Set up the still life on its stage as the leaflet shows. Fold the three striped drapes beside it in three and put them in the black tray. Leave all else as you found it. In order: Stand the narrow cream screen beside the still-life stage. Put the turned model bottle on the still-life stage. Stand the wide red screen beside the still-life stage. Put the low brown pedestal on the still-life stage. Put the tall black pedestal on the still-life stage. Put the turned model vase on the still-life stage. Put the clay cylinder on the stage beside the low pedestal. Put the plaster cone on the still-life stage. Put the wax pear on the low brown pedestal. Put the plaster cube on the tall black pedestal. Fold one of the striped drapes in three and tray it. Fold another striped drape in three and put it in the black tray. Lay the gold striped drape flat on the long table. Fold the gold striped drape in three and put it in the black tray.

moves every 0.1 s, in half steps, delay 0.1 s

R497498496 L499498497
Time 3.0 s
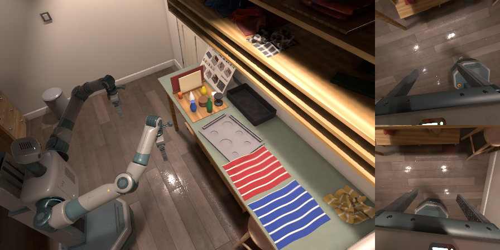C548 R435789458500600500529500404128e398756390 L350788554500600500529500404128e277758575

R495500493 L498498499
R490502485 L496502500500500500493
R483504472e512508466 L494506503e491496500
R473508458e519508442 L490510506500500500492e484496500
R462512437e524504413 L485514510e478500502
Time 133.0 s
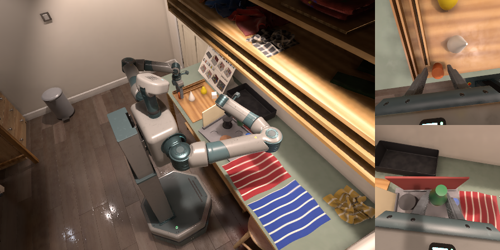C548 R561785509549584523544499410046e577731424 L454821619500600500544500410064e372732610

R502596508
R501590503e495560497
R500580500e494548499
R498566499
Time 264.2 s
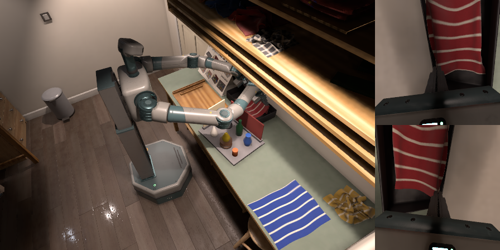C548 R614805558545586523577449538002e526747479 L592805604545586522423551462002e486747630

R506458506503500490500 L506458506505500491500
R506456506505500491500 L506456506505500491500
R506462506505500491500e502486497 L506462506505500491500
R504470505 L504470505
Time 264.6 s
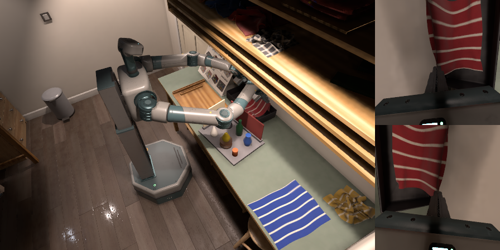C548 R615799559549583524575445537002e526745478 L593799605549583524425555463002e486744631

R501480503
R499488502501500498500
L497494501501500498500
R497496501
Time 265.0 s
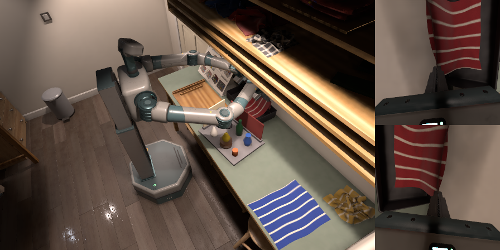C548 R616796559551582525574443536002e527743476 L594796605551582525426557464002e486743632

hold
hold
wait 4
R497502501 L496504503
R497508501499500502500 L496508503499500502500
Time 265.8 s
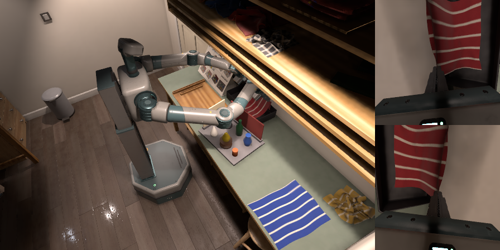C548 R616796559551582525574443536002e527743476 L594796605551582526427557464002e486743632

R495516502498500503500 L495518502498500503500
R495526502497500505500 L496526500497500505500
R496536500496500507500 L496536500496500507500
R494542499495500509500 L494542499495500509500
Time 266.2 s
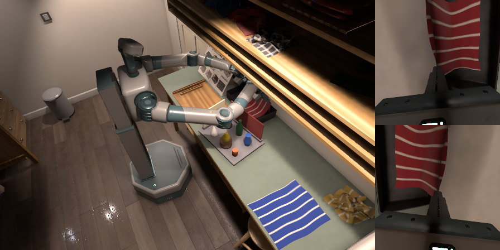C548 R616799559550583525575444537002e527744477 L593799605550583525425556463002e486744632

R486544497493500512500 L487544495494500510500
R477544492492500514500 L477542492493500512500
R467540486492500514500 L467540486492500514500
R461536483492500514500 L461536483491500516500
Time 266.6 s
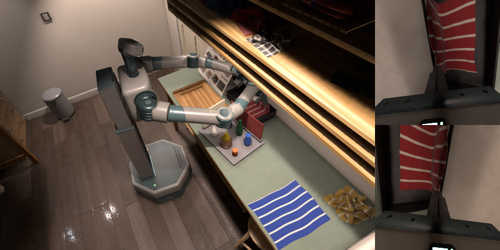C548 R614806558544587522578451538002e526746480 L592806604545587522422550462002e486747629

R458532481492500514500 L458534481491500516500
R458532481491500516500 L458534481491500516500
R458534481491500516500 L457534483493500517500
R458534481493500517500 L459534484491500516500
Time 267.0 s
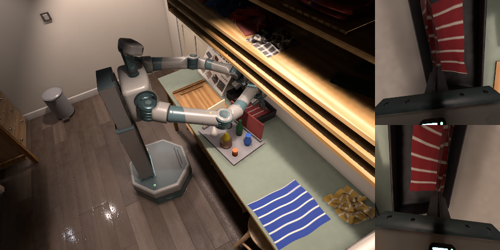C548 R608812555538591518581458540002e526748479 L586812601538591518419542460002e485750630

R460534482493500517500 L459534484493500517500
R461534480494500515500 L460534482492500514500e498514495
R461534483492500514500 L460536482492500514500
R461534483492500514500 L461536483493500512500
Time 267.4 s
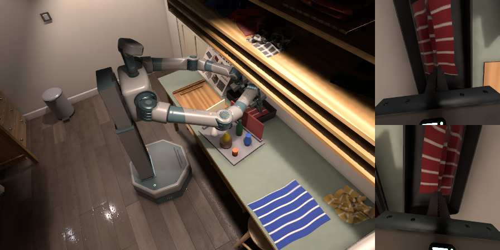C548 R602818552530594515585467542002e526750478 L580818598530594515415533458002e485753629

R465532485493500512500 L464532487493500512500
R468528487494500510500 L468528487494500510500
R474522490495500509500 L475520491495500509500
R482514492 L482514492
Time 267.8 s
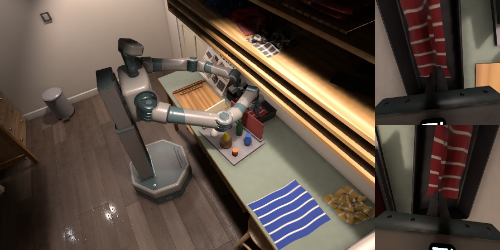C548 R597823550524596512587474543002e525752478 L575823596524596512414527457002e484755630

R489506496 L487508495498500503500
R492502498499500502500
R496498500
hold
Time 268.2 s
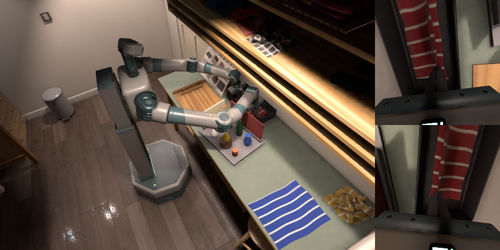C548 R596825549522597511587476543002e525753477 L573825595522597511413524457002e484756630

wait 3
R496498500497500505514 L495498502497500505514
R492500498494500510515e505490535 L493500501496500511515
R492500498493500512500 L492500498495500513500
R491500500493500512500 L492500498493500512500
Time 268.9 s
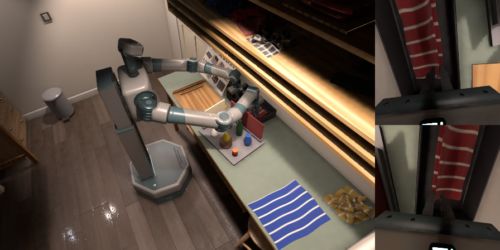C548 R595825549519598509588479543017e525752480 L573825595519598509412521457017e485756627

R491500500493500512500 L491500495493500512500
R489500499493500512500 L491500500494500510500
R489500496494500510500 L488500498494500510500
R486500497494500510500 L486500497494500510500
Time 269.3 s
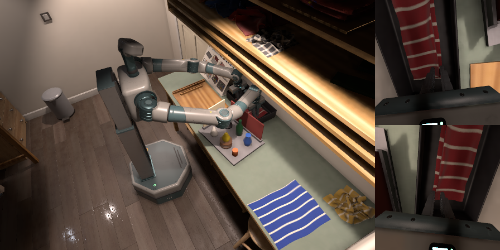C548 R595825549513599506589486544017e526751484 L572825594513599506411514456017e485755625

R485498494494500510500 L483498493494500510500
R483498493494500510500 L482498492494500510500
R483496493495500509500 L483498493495500509500
R486494497496500507500 L486496497496500507500
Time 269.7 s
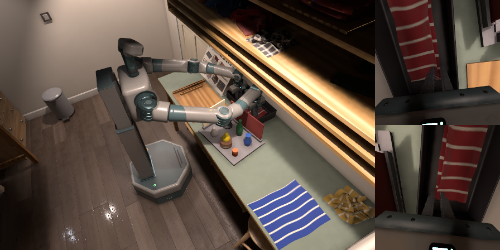C548 R593826548507600503589492544017e526750487 L570826593507600503411508456017e486754623

R490488497497500505500 L489488499497500505500
R496478500498500503503 L494478499498500503503
R499464502 L499464502
R503450504500500500504 L503450504500500500507
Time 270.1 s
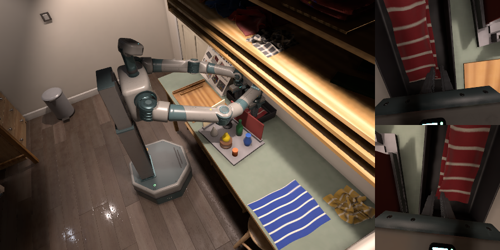C548 R592825547503600502590496544020e526749488 L569825593503600501410504456017e486753622

R506436506501500498500 L506434506501500498500
R508422507502500497504 L507422508502500497511
R510410506503500495500 L508412507503500495500
R508406507503500495503 L507406508503500495503
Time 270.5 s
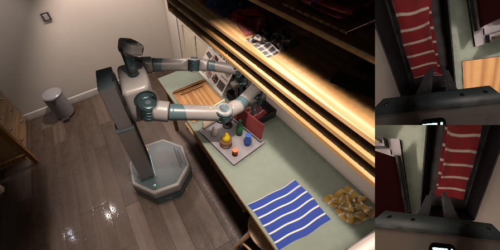C548 R593815548504600502590495544028e527744488 L571815594504600502410505456028e487747623

R506412506503500495500e504454500 L506412506503500495500
R504422505503500495500 L503422506503500495500
R503438504 L503440504e503462499
R501454503 L501454503
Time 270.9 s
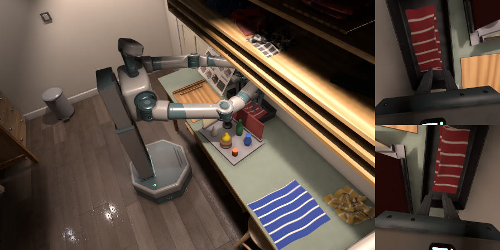C548 R594803548507600504589492544031e528738487 L572803594507600503411508456031e488742624

R499470502 L498470503
hold
hold
hold
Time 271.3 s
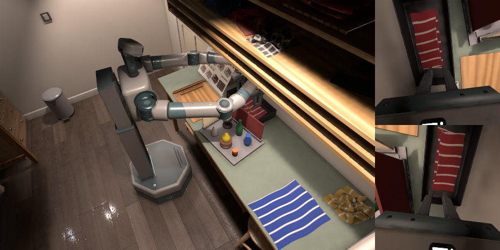C548 R595797549507600504589492544031e528735487 L572797594508600504411509456031e488738624

L497498501
hold
hold
hold
B501496499
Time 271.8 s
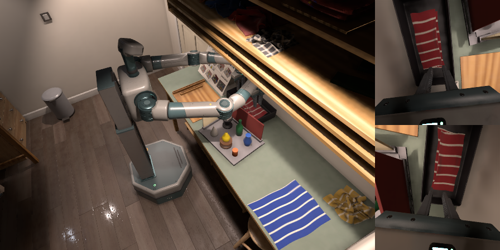C548 R595797549507600504589492544031e528735487 L573797595508600504411508456031e488738624

B503489496
B505479493
B507471490
B508462487
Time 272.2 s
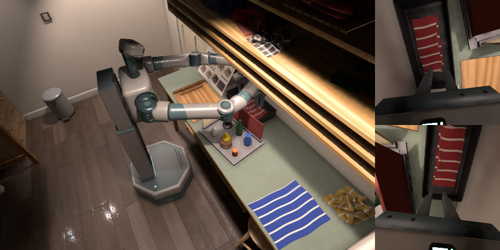C548 R598797542508600503590492543031e530735482 L576797588508600503410508457031e491738620

B510455484
B511448482
B513443480
B513438478
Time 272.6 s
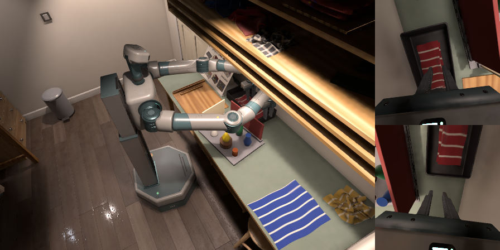C548 R607797515508600503592492539031e536735460 L588797562508600503408508461031e504738600

B514433476
B515429475
B516427474
B516427473
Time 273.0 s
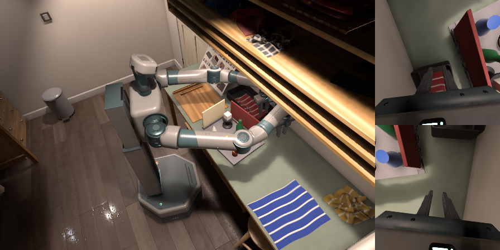C548 R621797469508600503595492531031e546735417 L605797518508600503405508469031e525738559

B516427473
B515427474
B515429475
B514433476
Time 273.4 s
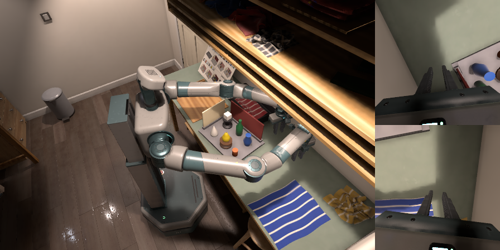C548 R629797431508600503596492525031e550735388 L616797480508600502404508475031e538738531

R496496503 B514437478
R497496505498500499500 B513442480
B512448482
B510455483
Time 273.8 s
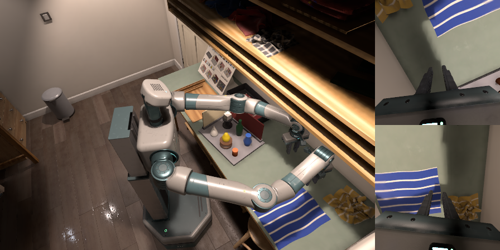C548 R635797390508600502598491519031e554735348 L626797440508600502402508481031e552738492

B508463486
B506471489
B505479493
B503487496
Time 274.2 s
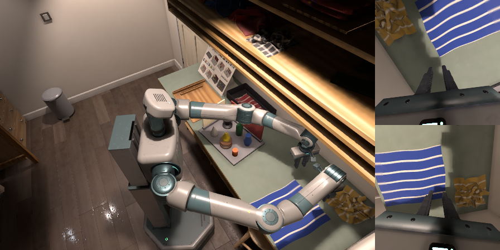C548 R636797372509600501598491516031e554735334 L629797422508600502402508485031e557738478

hold
hold
hold
hold
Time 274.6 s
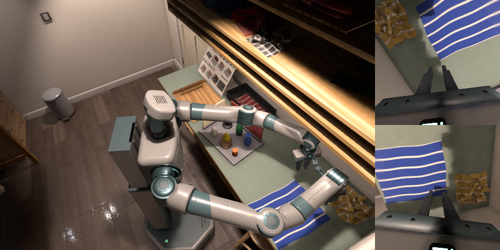C548 R637797369509600501598491515031e554735330 L629797420508600501402508485031e558738474

hold
R496504495500498500500 L493504496500498500503
R494508494499496502503 L485508494500496500500
R490518490499492502500 L476520486499492502500
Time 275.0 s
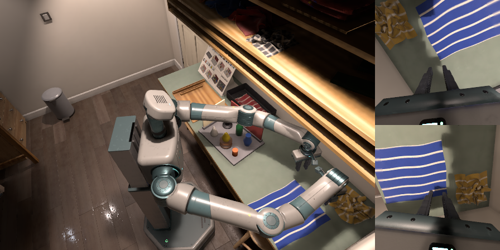C548 R636797369508600501598491516031e554735330 L629797419508600501402508484034e558738473

R487530481498488503504 L466528479498488503500
R483544472500482504500 L456540468497484505500
R481552464499478506500 L449548460497480505504
R479558460499476506500 L445554455499478506500
